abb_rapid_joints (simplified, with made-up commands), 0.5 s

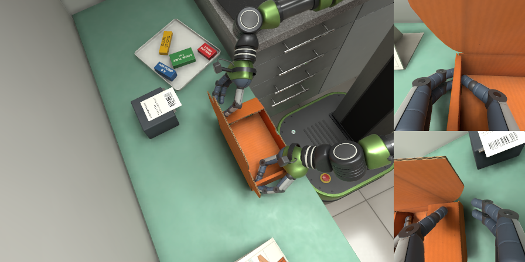R joints 5 -12 101 66 -64 61, 517 -132 891, 62 22 -75, -4 -95 -31, 44, tips 0 -31 145, 12 30 147, -12 31 147. L joints -9 -14 89 61 -37 34, 526 111 829, 83 2 -55, -5 -99 -10, 5, tips 0 10 144, 12 -13 146, -12 -11 145. Torso joints 713. Base. Camera 669 244 1656, -6 -40 -91, -90 42 -13
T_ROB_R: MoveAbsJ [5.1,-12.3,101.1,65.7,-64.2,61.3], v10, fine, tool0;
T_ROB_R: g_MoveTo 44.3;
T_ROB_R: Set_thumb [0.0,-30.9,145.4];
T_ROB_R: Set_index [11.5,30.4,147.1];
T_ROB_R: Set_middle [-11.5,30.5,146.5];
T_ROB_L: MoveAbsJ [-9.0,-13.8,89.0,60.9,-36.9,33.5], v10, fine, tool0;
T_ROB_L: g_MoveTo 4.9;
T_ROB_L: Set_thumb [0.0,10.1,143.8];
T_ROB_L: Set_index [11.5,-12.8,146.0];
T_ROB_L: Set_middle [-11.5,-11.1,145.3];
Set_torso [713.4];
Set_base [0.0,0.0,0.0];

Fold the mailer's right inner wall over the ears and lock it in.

T_ROB_R: MoveAbsJ [-8.7,-14.0,96.2,58.7,-43.5,55.4], v150, fine, tool0;
T_ROB_R: g_MoveTo 28.6;
T_ROB_R: Set_thumb [0.0,-20.0,142.4];
T_ROB_R: Set_index [11.5,21.0,144.9];
T_ROB_R: Set_middle [-11.5,22.2,144.5];
T_ROB_L: MoveAbsJ [-8.5,-13.4,85.4,69.3,-35.3,25.2], v80, fine, tool0;
T_ROB_L: g_MoveTo 0.2;
T_ROB_L: Set_thumb [0.0,4.5,141.3];
T_ROB_L: Set_index [11.5,-4.6,143.1];
T_ROB_L: Set_middle [-11.5,-5.3,143.1];
Set_torso [712.5];
Set_base [-0.1,0.0,0.0];
